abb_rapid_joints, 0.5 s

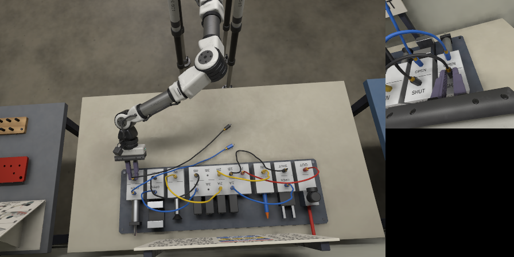R joints -3 98 114 81 138 65 -100, 906 -331 79, 82 0 -57, 0 -100 0, 14. Torso joints 615. Base. Camera 1089 -66 1110, -33 -3 -94, 5 100 -4
MoveAbsJ [-2.5,98.5,114.1,81.2,137.9,65.2,-100.4], vmax, fine, tool0;
g_MoveTo 13.6;
Set_torso [614.8];
Set_base [0.0,0.0,0.0];

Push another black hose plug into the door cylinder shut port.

MoveAbsJ [-2.0,96.8,115.0,80.1,139.0,64.5,-101.1], vmax, fine, tool0;
g_MoveTo 0.0;
Set_base [-0.1,0.0,0.0];
